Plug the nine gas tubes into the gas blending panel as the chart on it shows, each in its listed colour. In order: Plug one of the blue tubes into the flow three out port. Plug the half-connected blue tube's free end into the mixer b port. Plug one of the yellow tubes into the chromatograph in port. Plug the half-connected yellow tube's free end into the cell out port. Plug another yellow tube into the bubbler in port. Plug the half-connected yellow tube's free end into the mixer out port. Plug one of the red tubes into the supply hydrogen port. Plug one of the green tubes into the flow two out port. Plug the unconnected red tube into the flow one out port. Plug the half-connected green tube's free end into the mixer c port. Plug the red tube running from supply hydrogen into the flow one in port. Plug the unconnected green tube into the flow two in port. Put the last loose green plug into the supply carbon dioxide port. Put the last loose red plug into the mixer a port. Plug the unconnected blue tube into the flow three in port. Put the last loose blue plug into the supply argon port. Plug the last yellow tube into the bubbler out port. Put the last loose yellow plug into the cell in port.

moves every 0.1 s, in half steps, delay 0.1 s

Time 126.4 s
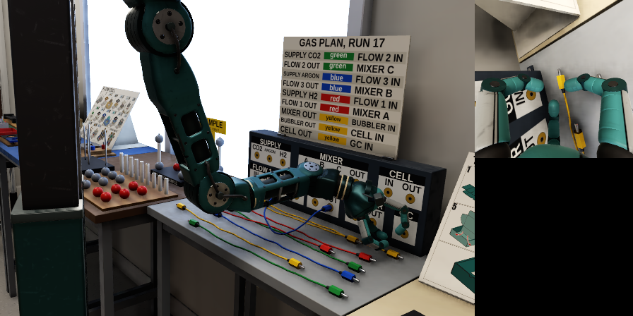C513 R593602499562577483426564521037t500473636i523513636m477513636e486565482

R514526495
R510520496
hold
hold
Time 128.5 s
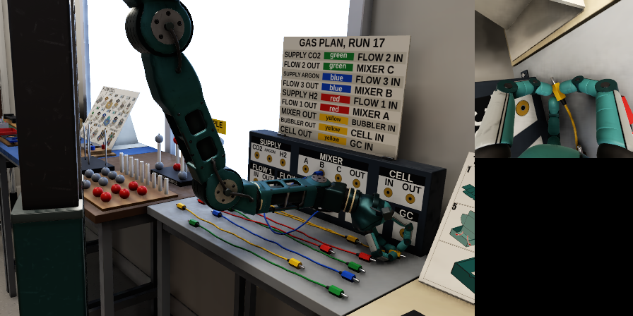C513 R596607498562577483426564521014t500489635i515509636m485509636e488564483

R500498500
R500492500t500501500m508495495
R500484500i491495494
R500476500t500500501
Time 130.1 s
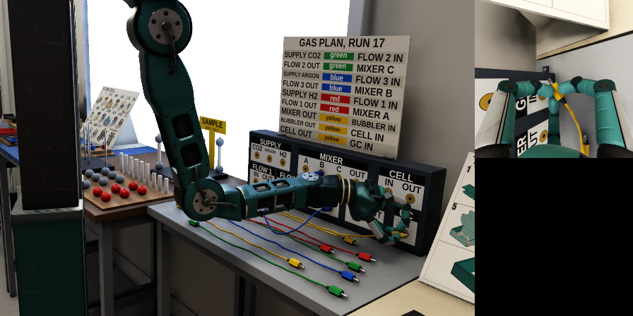C513 R595593497578562503438578499012t500491634i514508636m485509636e476569474

R472472487487450479500i490496493m509496494
R471478488487450482500i490496493m509496494
R484498503483446493500t500500501i490496493m509496494
R503520516483442502500i490496493m509497494
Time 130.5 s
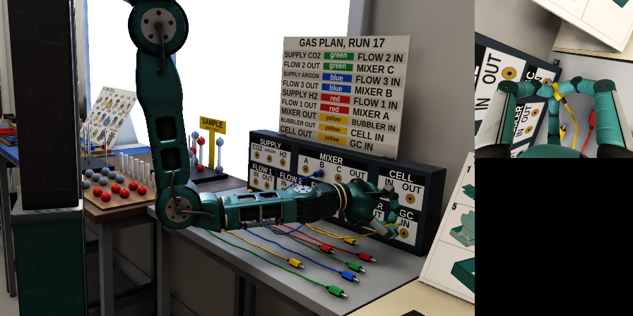C513 R589589496579555527453583469012t500491634i515508636m485509636e470570470

R519528521484440509500i490496493m509497494
R526530523485442513500i490496493m509497494
R528532523489456515500i490496493m509497494
R526530523495474515500i490496493m510497494
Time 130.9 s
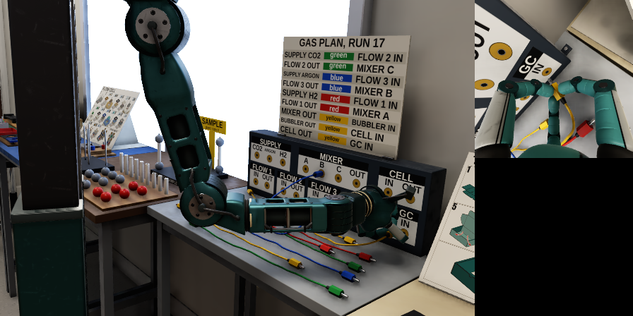C513 R594596502559564548464575444012t500491634i515508636m485509636e487566467

R515516516499490511500i490496493m510497494
R504504507i490496493m509497494
Ri490496493m509497494
Ri490496493m510497494
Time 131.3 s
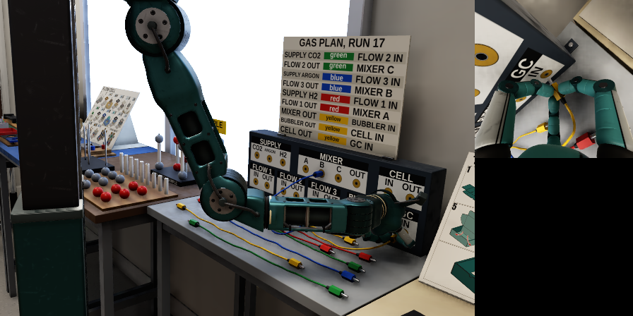C513 R595599504554567551463573442012t500491634i515508636m485509636e492564467

R501500499500498500500i490497492m510497493
R504500502500496500500i490497492m510497493
R510500505500496497500t500499501i490497492m510497493
R509500508i490497493m510497493
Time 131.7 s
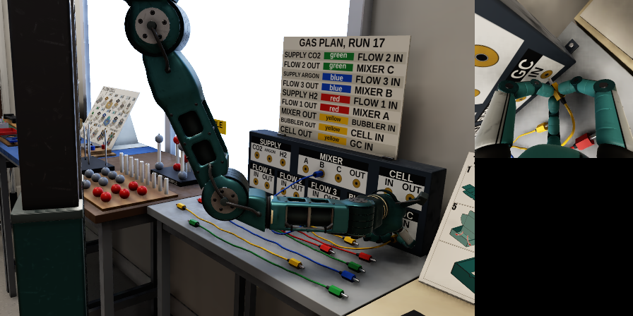C513 R596599504553567552465573442012t500491634i515508636m485509636e494563467

R507500507500498500500i490497493m510497493
R505500506i490497493m510497494
R508498506501500499500i490497493m510497494
R505498503509504489500i490497493m510497494
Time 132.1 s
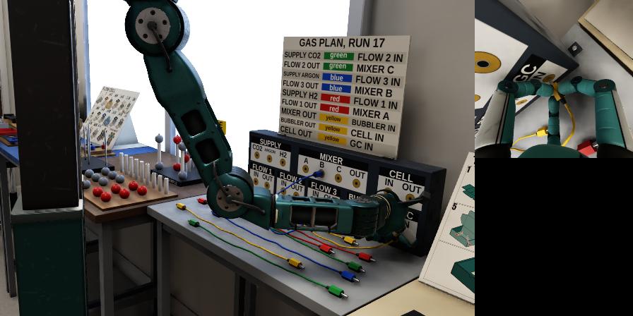C513 R598599505553566552466574442013t500490635i515508636m485509636e496562467

R503496503518508478500i490497493m510497494
R500494503523508472500t500503497i492495495m507496495
R500492503523508472500t500503497
R504494502514506482500
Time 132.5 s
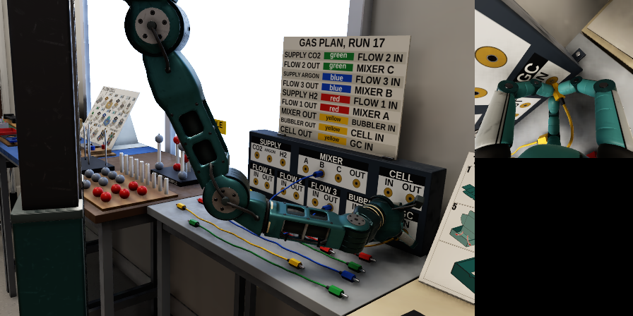C513 R598597506566548558477586455012t500492633i515508636m485509636e493564467

R507496505505502493500
R508496506
R507498507
hold
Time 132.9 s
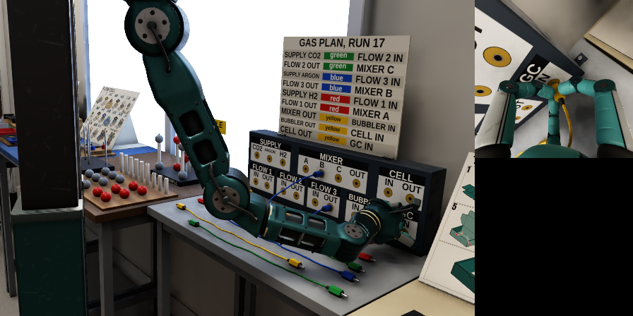C513 R599597506568544558479588457011t500493632i514508636m485509635e494563468

hold
R503498503
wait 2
R501498501
R499498501t500497501i494497496m506497496
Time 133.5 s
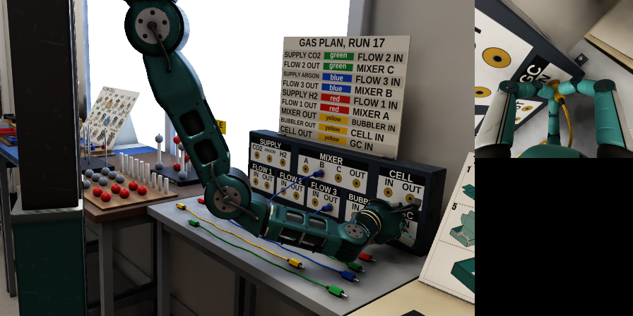C513 R599597506568544558479588457011t500493632i514508636m485509635e494563467

Rt500491503i499500499m501500499
R499500501497498497500t500487504i504502500m497502501
R499502499478486482500t500488503i505503501m496503501
R500504497458474465500i505503501m495503502
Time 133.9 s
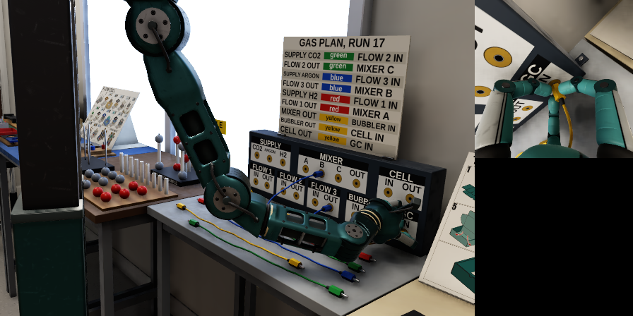C513 R599597506568544558482587454020t500483635i516509636m484509636e495563467

R499506496450468456500i503502501m497502501
R499508496447466456500i501500500
R499506496447464456500
R496506496449464457500
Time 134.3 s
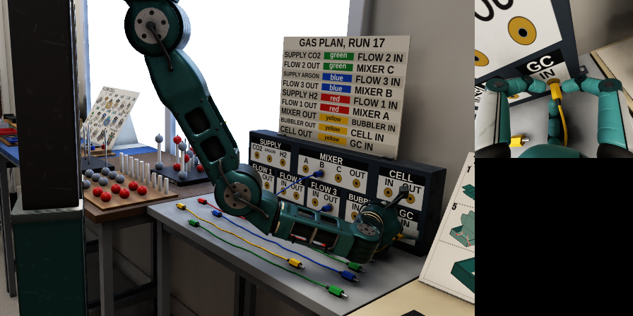C513 R599598506569544557522563426029t500477636i520511636m480512637e502559465

R496506496449466457500m501500500
R498510494447466456500
R502510496449466454500
R503506497450468453500
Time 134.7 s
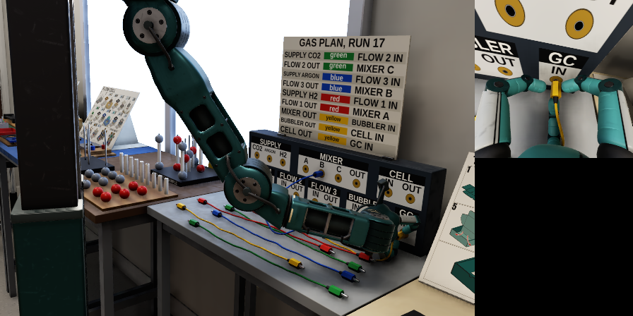C513 R598599505569544558556519419028t500477636i520511636m482511637e506557464

R501502499452468449500
R499500499455470446500m499501499
R499498499455472443500
R500498500457474445500
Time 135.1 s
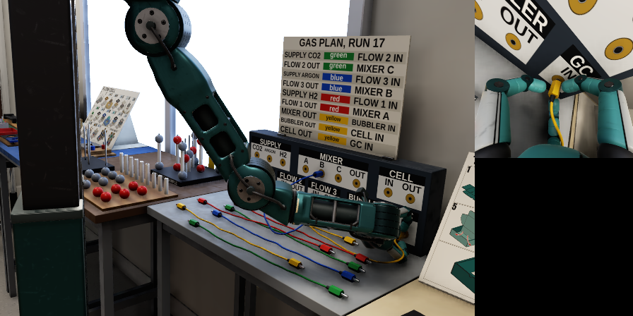C513 R598599505571537559570467436028t500477636i520511636m481511636e504558465

R500498500470482457500m499501500
R500500500486492469500
R500500500498498480500
R500500500505500488500
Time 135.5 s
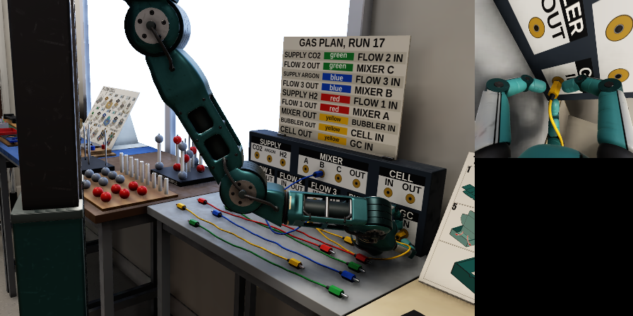C513 R598599505575527561561437453029t500477636i520511636m480511636e501560466

R500500500509500489500m499500501
R500500500509500489500
R500500500509500489500
R501500499508502491500t500503500i498499500m502499500
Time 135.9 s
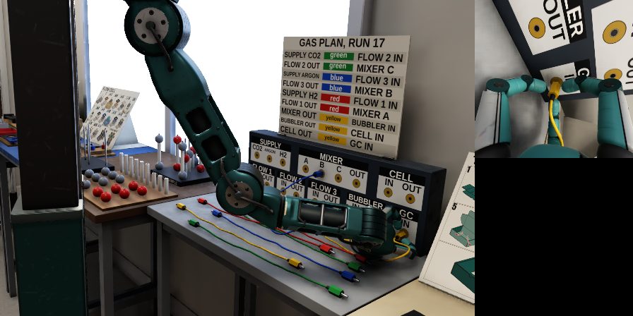C513 R598598505576517562556435449029t500477636i520511636m480512637e500560465

R500500500506502495500t500505500i496498500m504497500
R500502500i496498500
Rt500504500i496498500m505497500
Rt500503500i496498500m505497500
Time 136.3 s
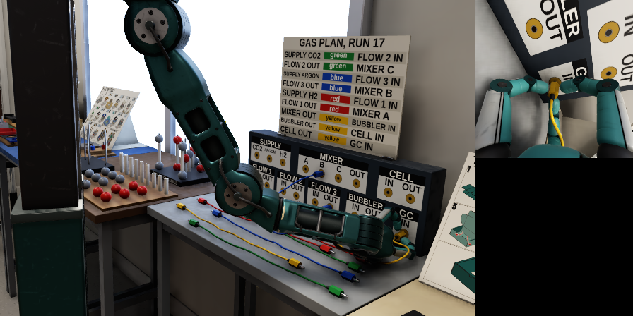C513 R598598505577512562553435446021t500482636i516509636m483510637e500560465

Rt500503500i496498500m505497500
Rt500504500i496498500m505497500
Rt500504500i496497500m500500499
Rt500499500i499500500m501499499
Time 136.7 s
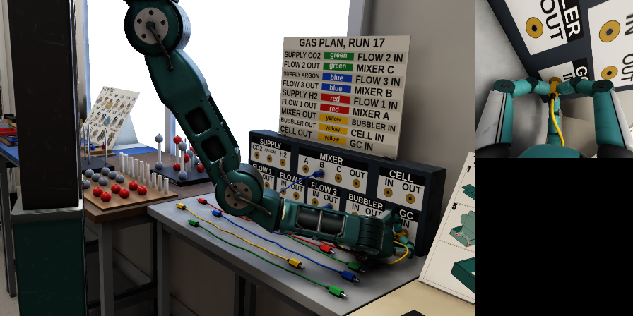C513 R598598505577512562553435446013t500485637i513507637m487507637e500560465

Rt500507495i490494493m511494492
Rt500513491i483490486m519489486
Rt500514490i482490484m519489484
Rt500514490i481489484m519489484
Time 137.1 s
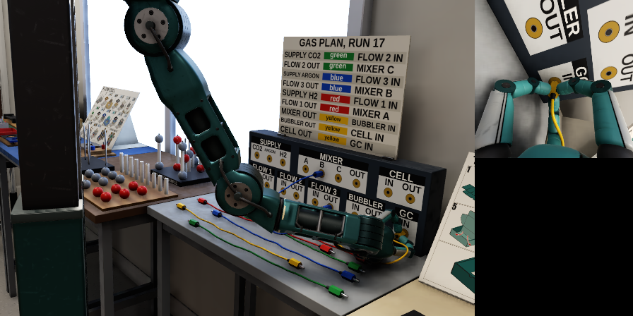C513 R598598505578512562553434446010t500487636i512507637m489507636e500560465

R501502501t500513490i482489484
R503502503t500514489i480488482m520488482
R505502506t500516488i478487480m522487480
R508502509t500518486i476486477m524486477
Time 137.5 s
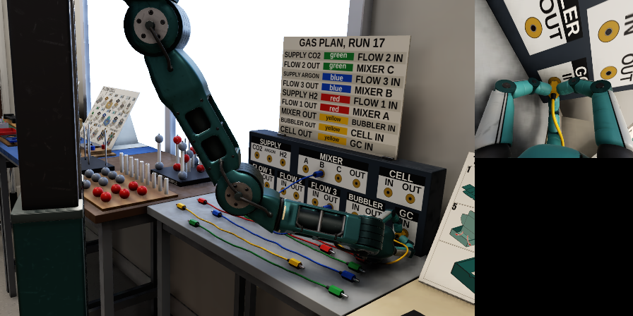C513 R599598505578512562553435446010t500487636i512507637m489507636e501560465

R512502511499500499500
R515504514500500497500
R517504517
R517502517
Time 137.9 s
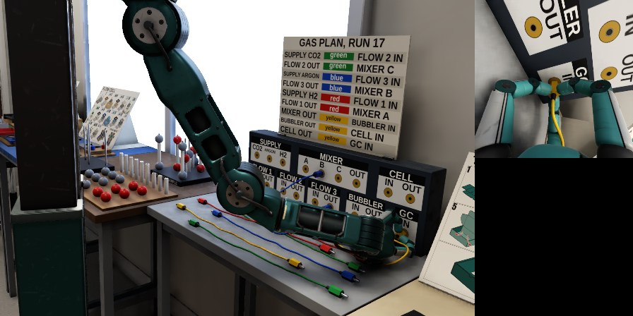C513 R599598505578510562552434446010t500487636i512507636m489507636e502559465

R516502515
Rt500517487i477487478
R508502506t500511491i483490485m517490485
R504502504t500499497i496498495m503498495
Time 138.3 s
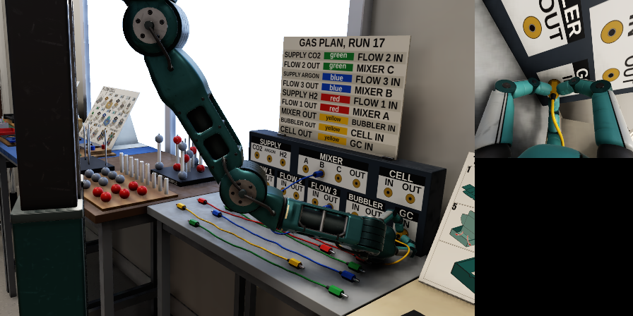C513 R600598506578510562552434446010t500487636i512507636m489507636e502559466

R501500501t500491501i507504500m492504500
R499500501t500489502i509505501m490506501
R496502498t500489503i510506502m490506502
Rt500492501i505503501m492505501
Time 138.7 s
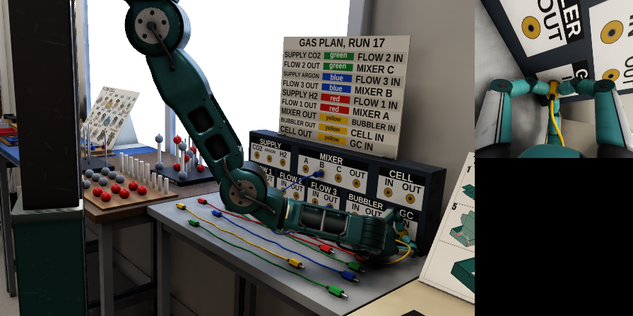C513 R600598506578510562552434446024t500480636i518510636m482510636e502559466

Rt500494501
Ri499500500
hold
Rt500498500m500500501
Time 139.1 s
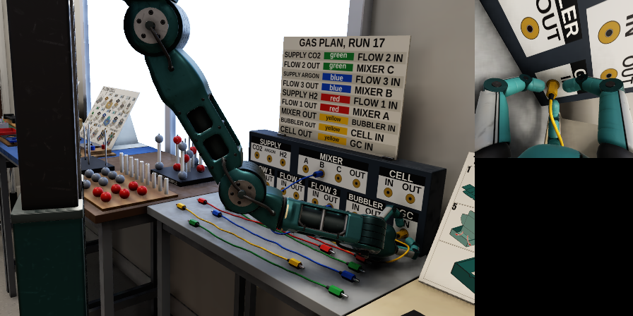C513 R600598506578511562552434446035t500475637i521512636m476514636e502559465

R496506498m501499501
R490506495t500499500m502499500
R485504489m503498500
R481504485t500500501
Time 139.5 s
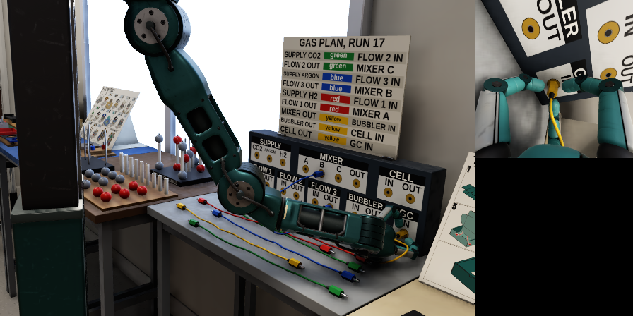C513 R599598505578511562553435446033t500475637i520512636m478513637e500560465

R477502483t500501500m502499500
R474500480m502499500
R476496479
R477490477
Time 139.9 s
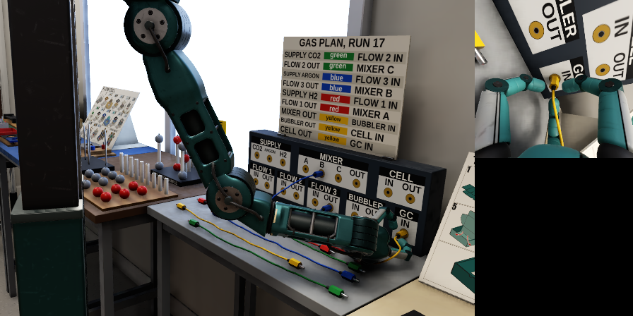C513 R594598502578511562553434446030t500476637i520512636m481511637e495563464

R477486477501500499500t500501500
R476486476m499500499
R475482474
R473482470m501499496
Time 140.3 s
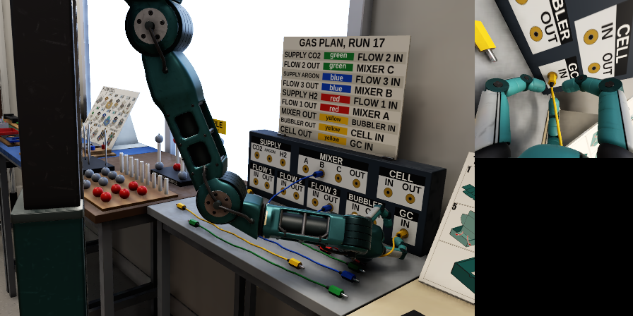C513 R590595499577511563553434446032t500476637i520512636m478513639e490565464

R473482470m502499496
R480486480m502499496
R487490488
R493496493m502499497
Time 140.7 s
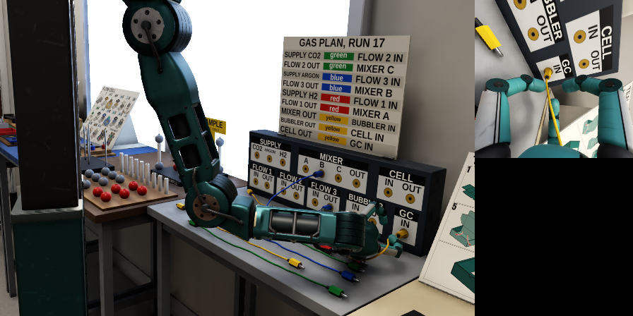C513 R586592495577510562552434446031t500477637i520512636m479512636e486566463

hold
hold
Rm501499499
R496498496m501499500
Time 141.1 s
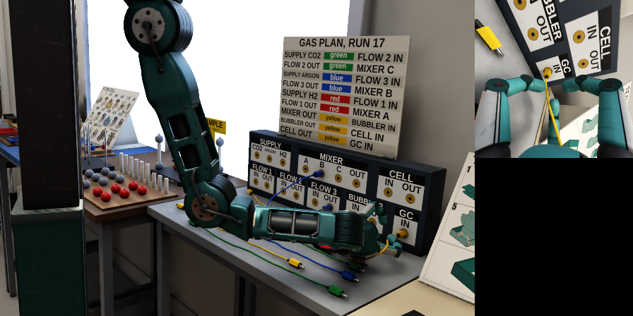C513 R586592495577510562552434446030t500477637i520512636m480512635e486566463

hold
hold
hold
Rm501500500
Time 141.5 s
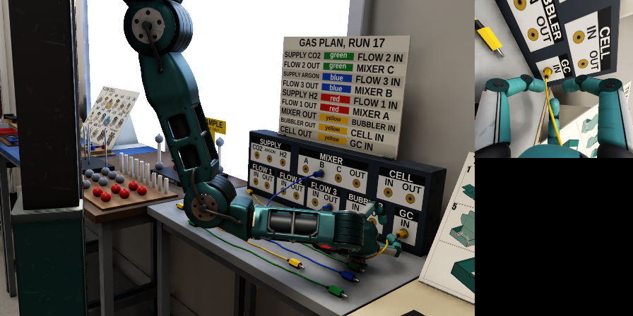C513 R585592495577510562552434446030t500477637i520512636m480511636e486566463

hold
hold
hold
Rm500500501
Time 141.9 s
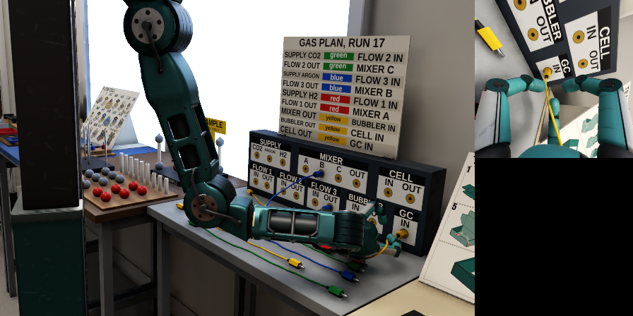C513 R585592495577510562552434446030t500477637i520512636m480511636e486566463

hold
hold
hold
hold
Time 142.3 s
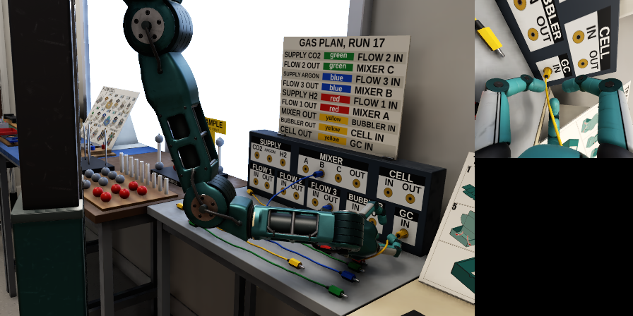C513 R585592495577510562552434446030t500477637i520512636m480512637e486566463

Rm500500499
hold
hold
R497500497499502501500
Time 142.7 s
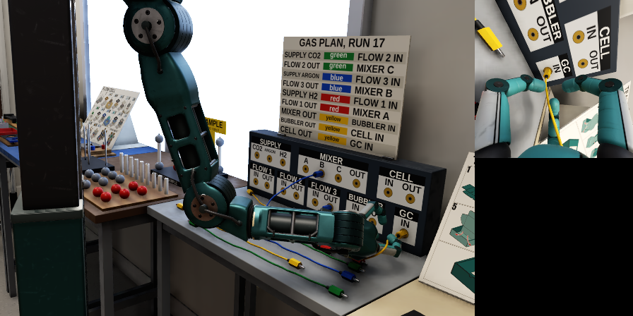C513 R585592495577510562552434446030t500477637i520512636m480512637e486566463

R495500497497502503500
R490500498497504505500
R488500495495508507500m501499499
R483502493492510509500
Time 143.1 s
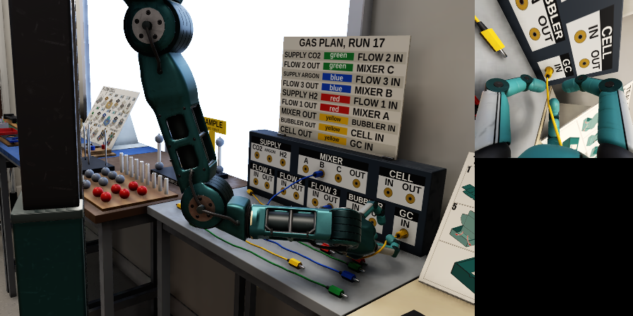C513 R584592494579514560553435446030t500477637i520512636m479512637e483567464

R479502492492512512500
R476502491492512512500
R475502490492514512500
R472502487491514514500m501499498
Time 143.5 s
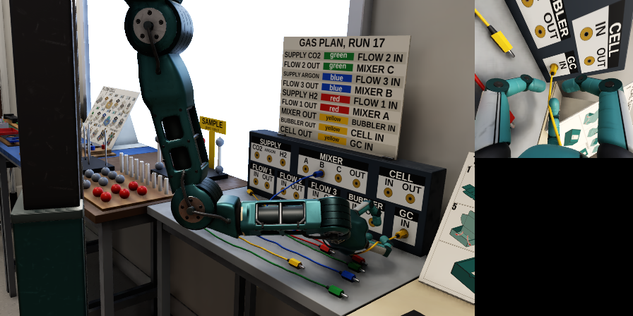C513 R581593494582524552554436445030t500477637i520512636m480512637e478569466

R471504485491514514500
R476502491492512512500
R482502497495508510500m499501501
R483502499497504505500
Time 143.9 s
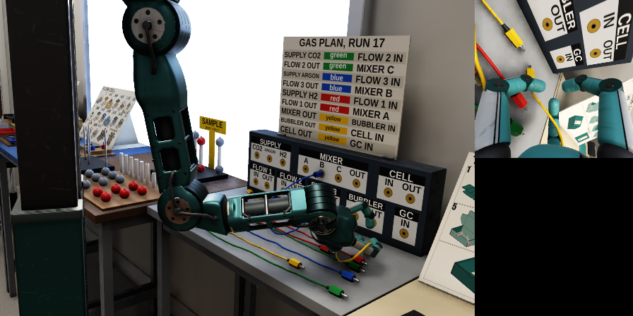C513 R575594491583535543555438444029t500477637i520512636m481511636e472570467

R484498500499502501500
R486498499
R490498498
hold
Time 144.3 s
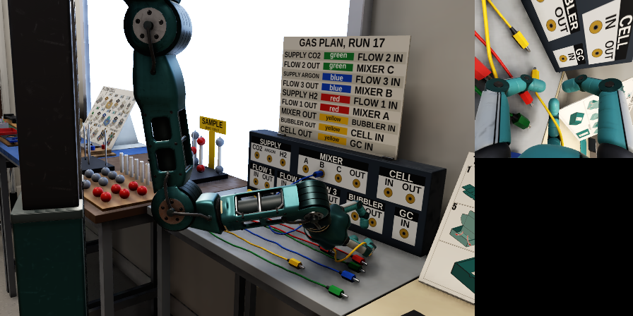C513 R572594491584535542555438444030t500477637i520512636m480512637e469570467

hold
hold
hold
hold
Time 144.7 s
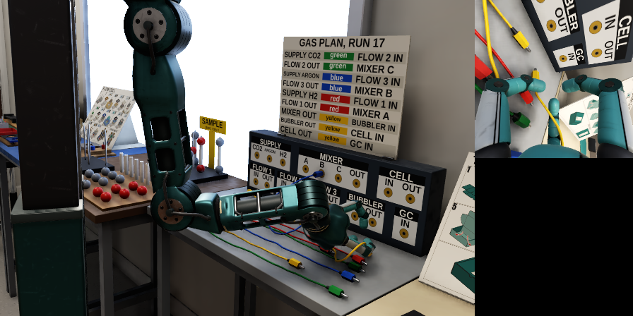C513 R572594491583535542555438444030t500477637i520512636m480512637e469570467

hold
hold
hold
hold
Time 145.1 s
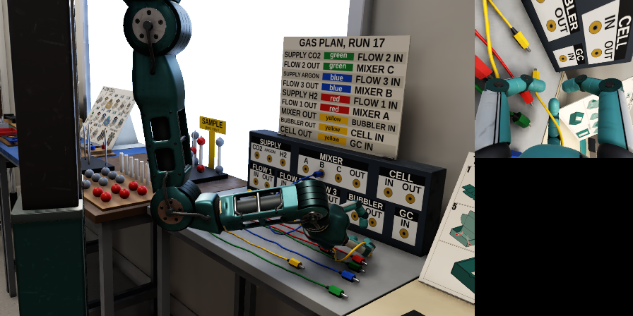C513 R572594491583535542555438444030t500477637i520512636m480512637e469570467

hold
hold
hold
hold
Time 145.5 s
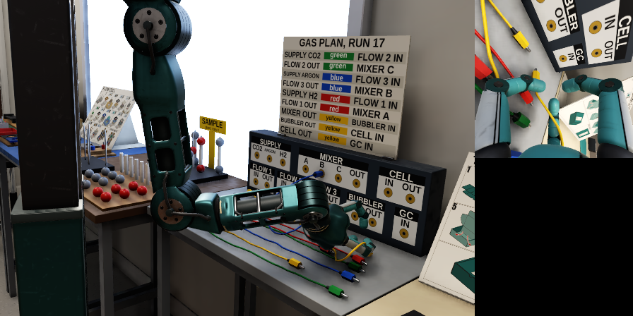C513 R572594491583535542555438444030t500477637i520512636m480512637e469570467

hold
hold
hold
hold
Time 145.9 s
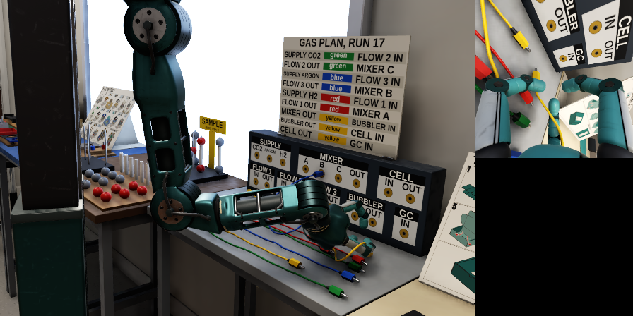C513 R572594491583535542555438444030t500477637i520512636m480512637e469570467

hold
hold
R501500501500504506500t500497500i503502500m497502500
R503498500501506510500t500491500i508504500m492504500
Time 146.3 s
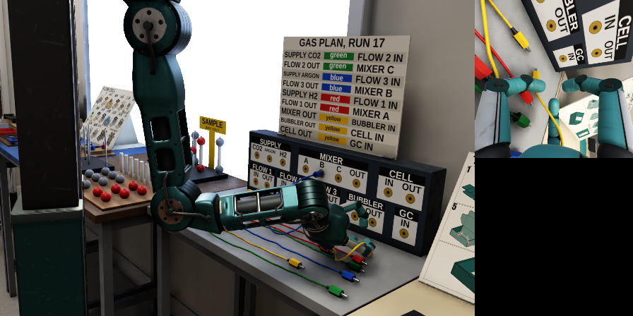C513 R572594491583537541555439443031t500476637i521512636m479512637e469570467

R506498500502510514500t500488505i512507507m488507507
R508498501502512520500t500484513i515509515m487508513
R510498499503514524500t500485514m486508514
R510500499503516527500i509505509
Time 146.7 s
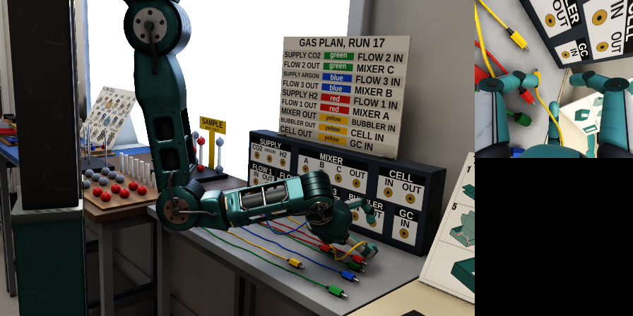C513 R574594491581548535558448437067t500458648i536521649m464521648e473569467

R510500499503518527500m495503504
R510500499503518527500
R510500499503516527500
R509502498503516527500t500498500
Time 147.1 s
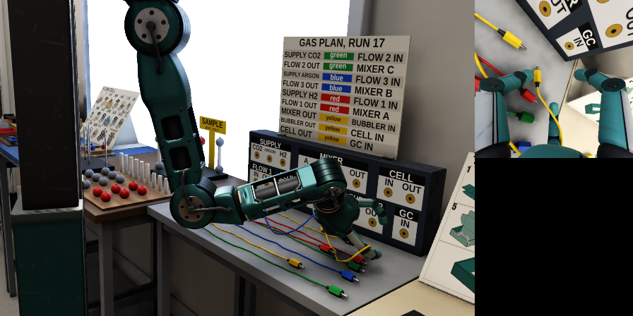C513 R576595491573563526558461429077t500454652i541523652m459524652e480568467

R509504498503518527500
R509504498501518528500
R509502498501516528500
R509502498503516527500
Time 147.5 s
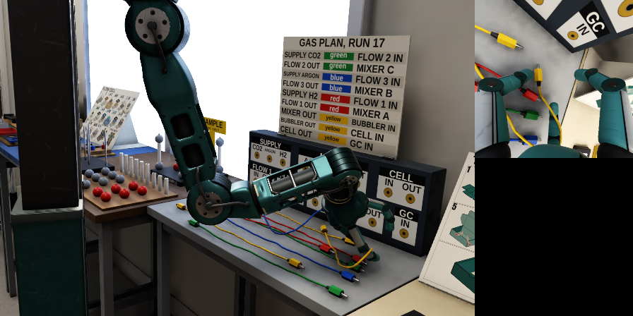C513 R577596490561577518555475421078t500452652i541523652m459524652e488566468

R507502496503516527500
R506504495503516527500
R507504496503518527500
R506506498503518527500
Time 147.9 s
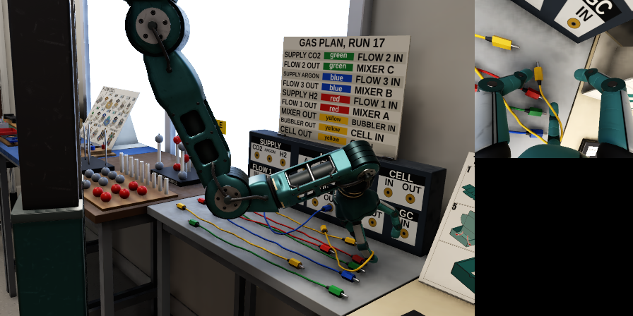C513 R578597489546588513548487413078t500452652i541523652m459524652e497562468

R504506496503516527500
R504504496501516526500
R504504496501516523500
R503504497503514521500
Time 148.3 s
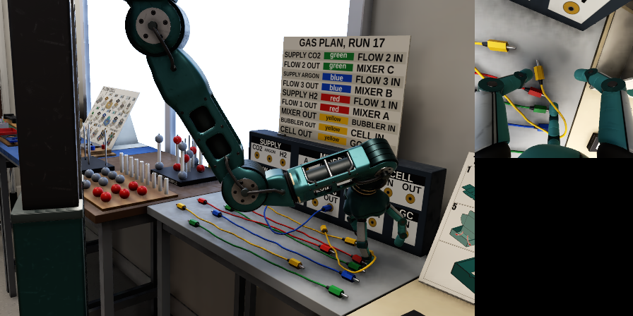C513 R579598488530595510539497408078t500452652i541523652m459524652e504558468

R500504497502510517500
R500502497501508513500
hold
hold
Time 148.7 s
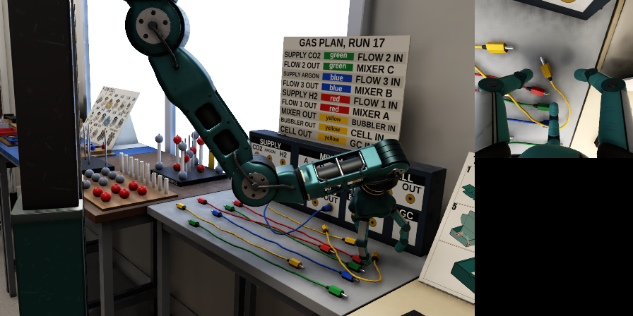C513 R579599487521597509533502406078t500452652i541523652m459524652e508556467

hold
hold
hold
R496498501501494492500t500505498i496497497m504498498
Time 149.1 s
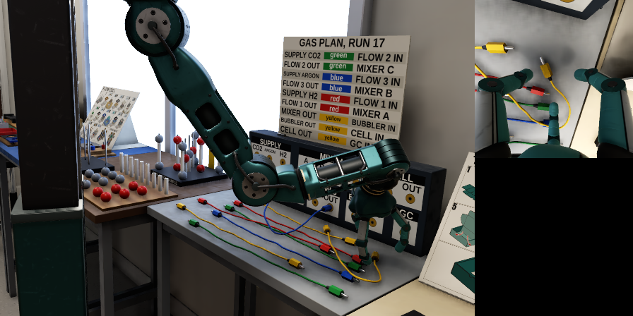C513 R579599487521597509533501406078t500452652i541523652m459524652e508556467

R491496502501488480500t500510492i491495489m509495490
R491496502502482475500t500512488i490494486m510494488
R493496501502478469500t500512487i490494488m511494487
R493498501501474467500t500510491i490494493m510494492
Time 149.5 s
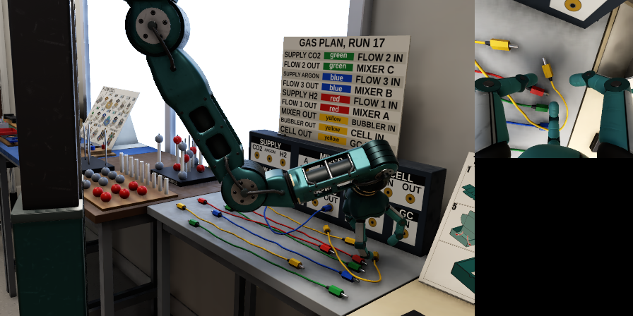C513 R578598488537592514544495411052t500466641i529517639m470517641e500560467

R492498499501472467500t500507496i496498497
R493498501499470469500i498499499m502499499
R493498501499470469500t500502500i498499500m502499500
R492498499500472470500t500500502i497498499m503498499
